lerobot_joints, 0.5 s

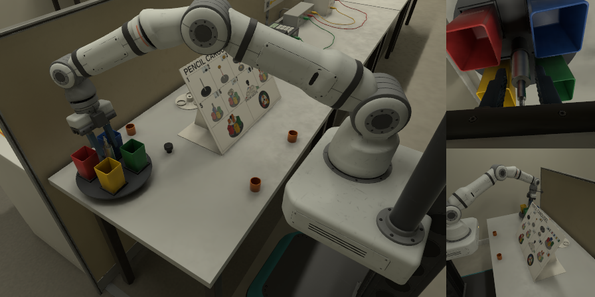R joints -26 62 55 6 76 25, 651 314 119, -25 0 -97, -3 -100 0, 36. Torso joints 491. Base. Camera -9 670 703, 44 -61 -66, -81 -58 -1
{"j1.pos": -25.9, "j2.pos": 61.6, "j3.pos": 55.0, "j4.pos": 6.5, "j5.pos": 76.3, "j6.pos": 25.2, "grip.pos": 33, "t1.pos": 490.7, "forward.pos": 0.0, "left.pos": 0.0, "turn_left.pos": 0.0}

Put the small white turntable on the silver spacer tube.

{"j1.pos": -25.8, "j2.pos": 59.3, "j3.pos": 52.8, "j4.pos": 6.2, "j5.pos": 80.9, "j6.pos": 25.1, "grip.pos": 47, "t1.pos": 490.8, "forward.pos": 0.0, "left.pos": 0.0, "turn_left.pos": 0.0}
